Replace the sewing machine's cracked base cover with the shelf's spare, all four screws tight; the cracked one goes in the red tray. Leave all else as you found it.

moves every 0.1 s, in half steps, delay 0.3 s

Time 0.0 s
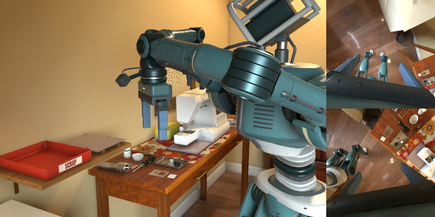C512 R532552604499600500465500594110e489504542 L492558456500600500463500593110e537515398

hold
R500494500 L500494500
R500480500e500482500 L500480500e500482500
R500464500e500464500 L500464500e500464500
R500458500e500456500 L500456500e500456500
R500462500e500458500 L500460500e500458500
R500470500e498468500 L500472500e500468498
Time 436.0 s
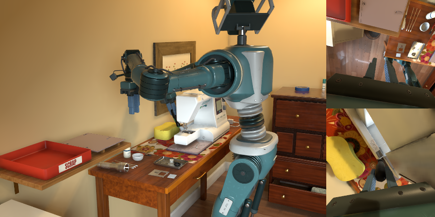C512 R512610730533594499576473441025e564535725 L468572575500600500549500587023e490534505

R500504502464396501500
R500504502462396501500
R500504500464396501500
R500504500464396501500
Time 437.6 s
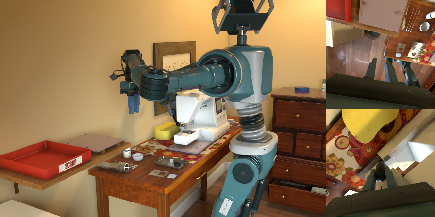C512 R511609730532595500585471544025e565536726 L468572575500600500549500587023e490534505

R502500500538602501500
R502500500536604499500
R500500500536604499500
R500500500536604499500
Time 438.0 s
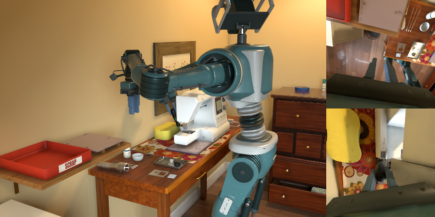C512 R512609730532595500585471455025e565534726 L468572575500600500549500587023e490533505

R500498500536604501500
R500498500538604501500
R500498498538604499500e496488498
R500500498536602499500
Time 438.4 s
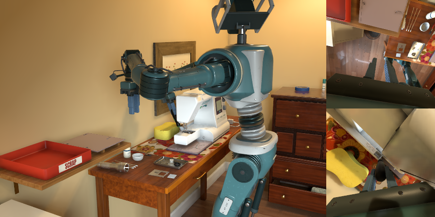C512 R512609730533594499534487407025e565534725 L468572575500600500549500587023e491533505

R500500500536602499500
R500500500536604501500
R500500500538604501500
R500500500538604499500
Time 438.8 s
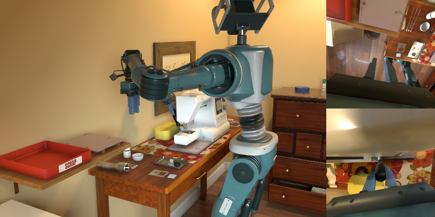C512 R512609730533594500450517415025e564532725 L468572575500600500549500587023e490534505

R500500500536604499500
R500500500536604499500e496488496 Le500502500
R500498500536604499500
R500498500538604499500
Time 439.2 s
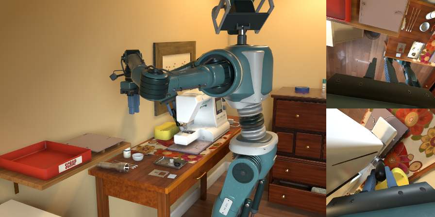C512 R512609730533595500407532481025e564531725 L468572575500600500549500587023e490534505

R500500500538602499500
R500500500536602499500
R500500502536604499500
R500500502536596499500
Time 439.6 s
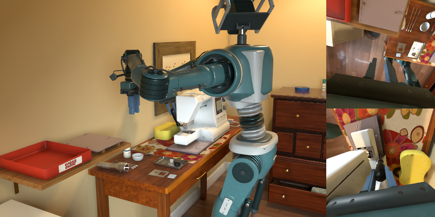C512 R512609730533594500424526560025e563529724 L468572575500600500549500587023e490534505

R502502500522560500500
R504506500508522499500
hold
hold
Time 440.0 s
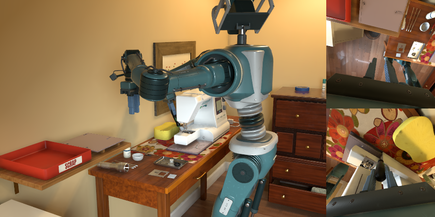C512 R512609730533594500475509596025e562529724 L468572575500600500549500587023e490534505

R500504500
R498504500498492500500
R500504500486456499500
R500504500470416501500
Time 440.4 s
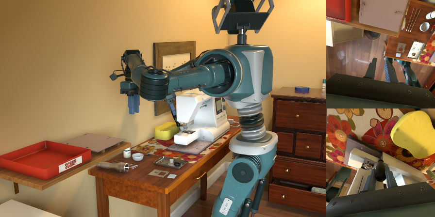C512 R512610730533594499479508597025e562529724 L468572575500600500549500587023e490534505

R500504500464398501500
R502504500464396501500
R502504500462396501500e504500502
R500504502462396501500
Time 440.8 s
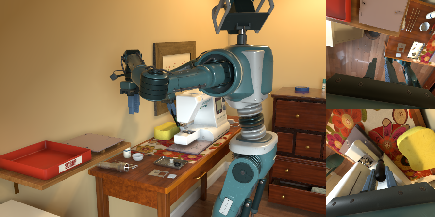C512 R512610730533594500442521579025e562530724 L468572575500600500549500587023e490534505

R500504500462394501500
R500504500462394501500
R502504500464396501500
R502504500464396501500
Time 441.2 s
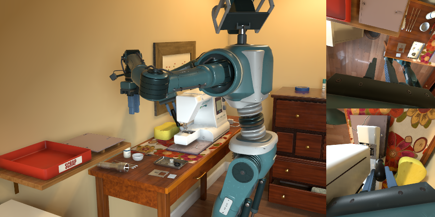C512 R512610730533594499406533498025e563531724 L468572575500600500549500587023e490534505

R502504502462396501500
R500504502462396501500
R500504502462396501500
R500504500462396501500
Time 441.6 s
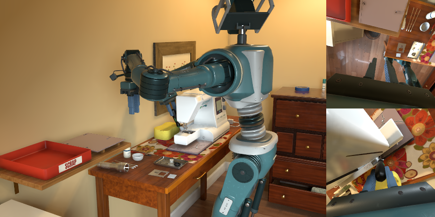C512 R512610729533594500431524432025e564532725 L468572575500600500549500587023e490534505

R500504500464396501500
R500504500462396501500
R500504502462396501500
R500504502462398501500e506500501
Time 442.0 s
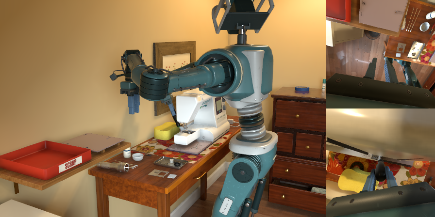C512 R512610730533594500511496401025e564534725 L468572575500600500549500587023e490534505

R500504502462398501500
R500504500462396501500
R500504500464396501500
R500504500464396501500
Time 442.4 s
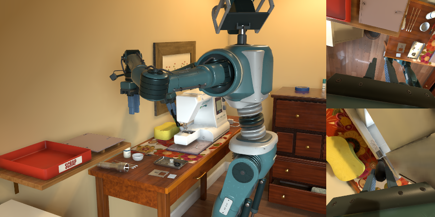C512 R512610730533594499576473441025e564535725 L468572575500600500549500587023e490534505

R500504502462396501500
R500504502462398501500
R500504500464398501500
R500504500464396501500e498500500
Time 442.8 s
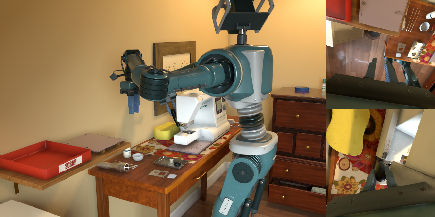C512 R512610730533594500592468520025e565536725 L468572575500600500549500587023e490534505

R500504500464396501500
R498502500466404501500
R498498500478440502500
R498494500494484501500
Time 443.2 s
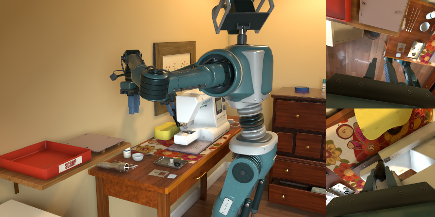C512 R512610730533594500549483586025e565536725 L468572575500600500549500587023e490534505

R498494500514538501500
R500496500530582501500
R500498502536602501500
R500498502536604499500
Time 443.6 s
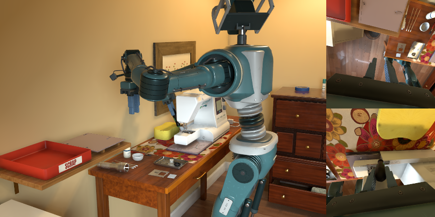C512 R511609730533594500536488592025e565536725 L468572575500600500549500587023e490534505

R500500500536604499500e498492498
R502500498536604499500
R502498498538602499500
R502500500538602501500
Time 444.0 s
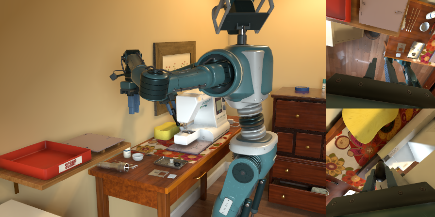C512 R511609730533595499589470535025e565535726 L468572575500600500549500587023e490534505

R500500500536604501500
R500498500536604501500
R500498500536604499500e498488498
R500500500536604499500
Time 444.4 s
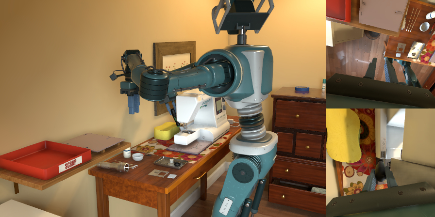C512 R512609730532595500584471455025e565535726 L468572575500600500549500587023e490534505

R500500500536604501500
R502500500538604499500
R502498500538604499500
R500498498536604499500
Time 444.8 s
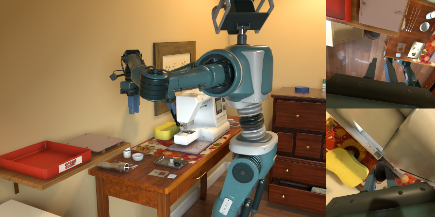C512 R512609730532595499525491404025e565533726 L468572575500600500549500587023e490534505

R500500498536602501500
R500500500538602499500
R500500500538604499500e496490496 Le500502500
R500500500536604501500
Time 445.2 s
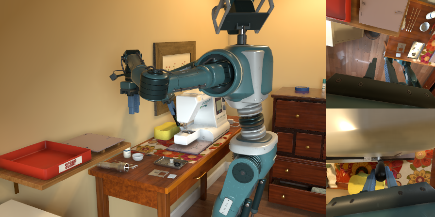C512 R512609730532595499450517415025e565532725 L468572575500600500549500587023e490534505

R500500500536604501500
R500500500536604499500
R498498500536604499500
R498498500536604499500
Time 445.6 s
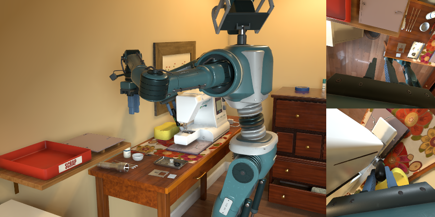C512 R512609730532595500409531471025e564531725 L468572575500600500549500587023e490534505

R500500500536604499500e496490496
R500500500538604499500
R500500500538602499500
R500500500534596499500
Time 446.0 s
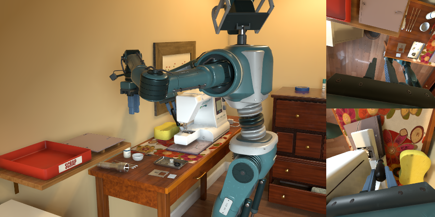C512 R512609730533595499425527560025e563530725 L468572575500600500549500587023e490534506

R500500500522560500500
R500498500508522501500
hold
hold
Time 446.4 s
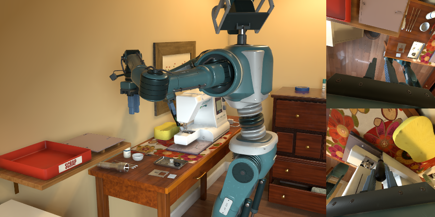C512 R512609730533594500477508597025e562528724 L468572575500600500549500587023e490534505

hold
R500502502
R502506502
R504508500
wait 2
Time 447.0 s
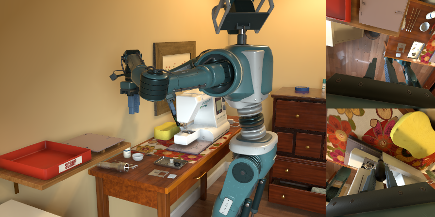C512 R512609730532595500479508597025e563528724 L468572575500600500549500587023e490534505

hold
R500504502
R498504500498494498500
R498504500486456499500
R500504500472416501500
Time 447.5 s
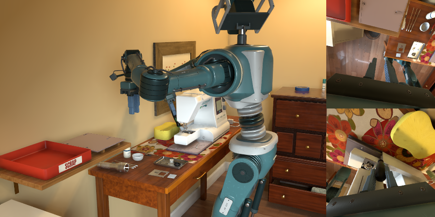C512 R512610730532595500479508597025e563529724 L468572575500600500549500587023e490534505

R500504500464400501500
R500504500462396501500
R502504500462396501500e502502502
R502504500462396501500
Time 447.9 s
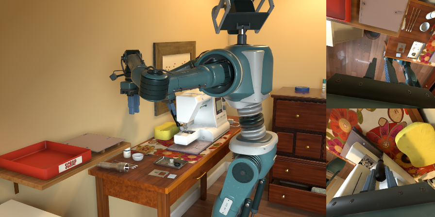C512 R512610730533594500442521579025e562530724 L468572575500600500549500587023e490534505

R502504500464396501500
R502504500462396501500
R502504502462396501500
R502504500462396501500
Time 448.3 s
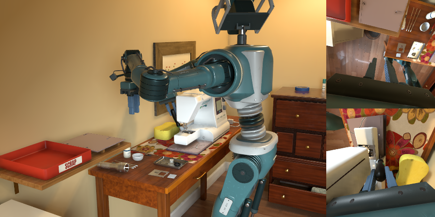C512 R512610730533594500406533508025e563531724 L468572575500600500549500587023e490534505

R502504500462396501500
R500504500464396501500
R500504500464396501500
R500504502462396501500
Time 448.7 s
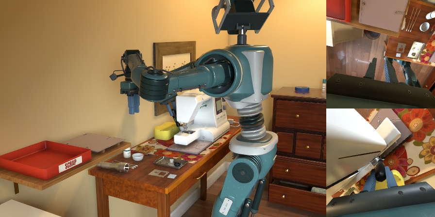C512 R512610730533594499424526440025e564532725 L468572575500600500549500587023e490534506

R500504502462396501500
R500504502462396501500e506500501
R500504502462396501500
R500504500464396501500
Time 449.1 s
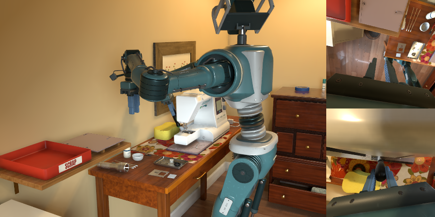C512 R512610730533594500500499400025e564534725 L468572575500600500549500587023e490534506

R500504500464396501500
R500504502462396501500
R500504502462398501500
R500504500464398501500
